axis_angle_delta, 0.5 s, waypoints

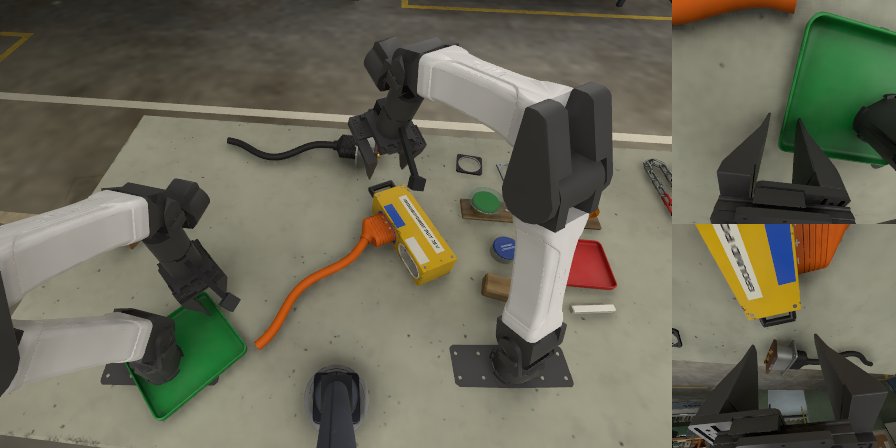R 420 -102 109, 27 15 -95, -40 92 3, 75. L 160 226 16, -6 -6 -100, -68 73 0, 34. Camera -88 0 635, 58 0 -82, 1 -100 0

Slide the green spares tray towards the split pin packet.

right position: 0.0 0.0 0.0
left position: -0.1 0.0 0.0; rotation: -0.92 0.31 -0.26 0.2; gripper: 0.0
